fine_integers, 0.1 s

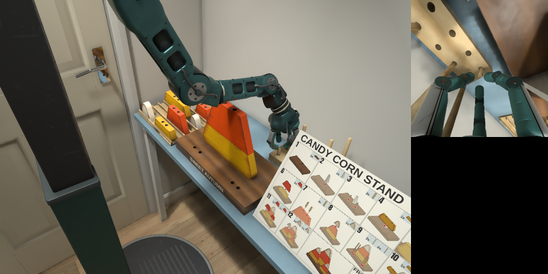R 541 -57 84, 12 7 -99, -54 84 0, 22, tips 0 -19 153, 17 10 153, -17 10 152. Base. Camera -94 -629 780, 39 67 -63, 86 -51 -2
54058,-5679,8375,-8420,28860,573,2190,0,-1949,15258,1650,953,15252,-1664,961,15246,0,0,0

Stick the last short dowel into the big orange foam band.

54041,-5594,7169,-8304,28901,434,2193,0,-1956,15257,1604,910,15258,-1656,999,15243,-12,0,-2
